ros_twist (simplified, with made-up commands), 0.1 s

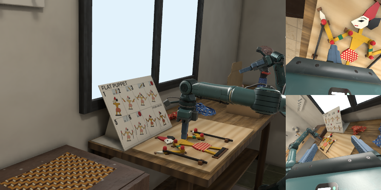R 348 -213 319, 68 67 -29, 55 -73 -40, 110. L 511 389 85, 3 -1 -100, 0 -100 1, 0. Base. Camera 194 1544 514, 39 -89 -22, -91 -41 4

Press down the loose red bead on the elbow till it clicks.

right_twist: {linear: {x: 0.000, y: 0.000, z: 0.000}, angular: {x: 0.00, y: 0.00, z: 0.00}}
right_gripper: {position: 0.110}
left_twist: {linear: {x: 0.005, y: 0.011, z: -0.062}, angular: {x: -0.08, y: 0.06, z: -0.02}}
left_gripper: {position: 0.000}
cmd_vel: {linear: {x: 0.000, y: 0.000}, angular: {z: 0.00}}
